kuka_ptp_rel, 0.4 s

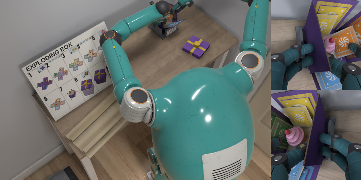R joints 121 68 -105 77 132 -48 85, 657 -200 883, 24 46 -86, 43 -84 -33, 3, tips 0 -8 145, 12 13 146, -12 12 144. L joints 112 27 -73 79 -117 70 4, 622 -110 884, 48 -23 -85, 15 -93 34, 0, tips 0 6 145, 12 -12 145, -12 -11 144. Torso joints 389. Base. Camera -392 416 2021, 49 -19 -85, -36 -93 0

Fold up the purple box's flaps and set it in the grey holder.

R: PTP_REL {A1 0.10, A2 0.26, A3 -0.08, A4 0.50, A5 -0.18, A6 0.23, A7 0.21}
R: GRIP(0.0)
R: SET_thumb({thumb_x 0.0, thumb_y 1.3, thumb_z -0.8})
R: SET_middle({middle_x 0.0, middle_y 1.6, middle_z 1.3})
L: PTP_REL {A1 -0.01, A2 0.11, A3 -0.04, A4 0.42, A5 -0.15, A6 0.09, A7 0.32}
L: SET_middle({middle_x 0.0, middle_y -1.5, middle_z 0.5})
